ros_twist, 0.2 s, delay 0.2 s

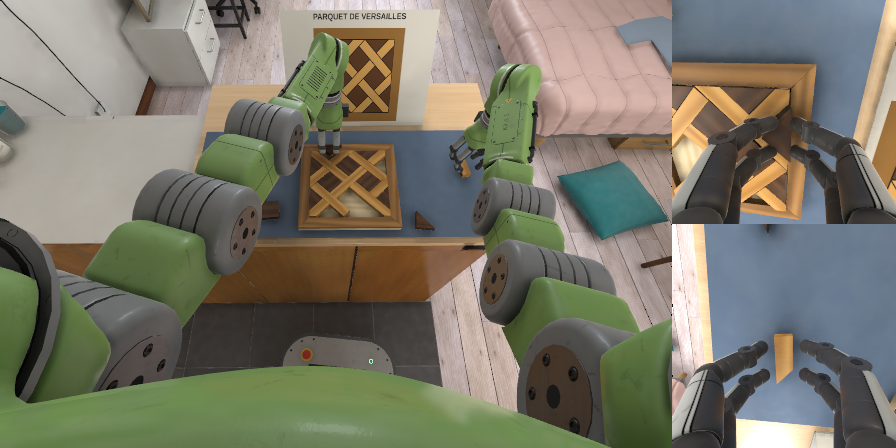R 653 -308 54, 0 0 -100, -26 97 0, 34, tips 18 -25 147, 18 25 147, -18 25 146, -18 -25 147. L 663 77 65, -10 -1 -99, 99 10 -10, 12, tips 18 14 146, 18 -14 147, -18 -15 146, -18 14 146. Base. Head 5 64. Camera 98 5 752, 43 4 -90, 9 -100 0

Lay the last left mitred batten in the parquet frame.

right_twist: {linear: {x: 0.002, y: 0.005, z: -0.012}, angular: {x: 0.00, y: 0.00, z: 0.00}}
right_gripper: {position: 0.034}
right_thumb: {thumb_x: 0.000, thumb_y: 0.000, thumb_z: 0.000}
right_index: {index_x: 0.000, index_y: 0.000, index_z: 0.000}
right_middle: {middle_x: 0.000, middle_y: 0.000, middle_z: 0.000}
right_ring: {ring_x: 0.000, ring_y: 0.000, ring_z: 0.000}
left_twist: {linear: {x: 0.004, y: 0.001, z: -0.001}, angular: {x: 0.00, y: 0.00, z: 0.00}}
left_gripper: {position: 0.000}
left_thumb: {thumb_x: 0.000, thumb_y: 0.000, thumb_z: 0.000}
left_index: {index_x: 0.000, index_y: 0.000, index_z: 0.000}
left_middle: {middle_x: 0.000, middle_y: 0.000, middle_z: 0.000}
left_ring: {ring_x: 0.000, ring_y: 0.000, ring_z: 0.000}
cmd_vel: {linear: {x: 0.000, y: 0.000}, angular: {z: 0.00}}
head: {pan: 0.00, tilt: 0.00}
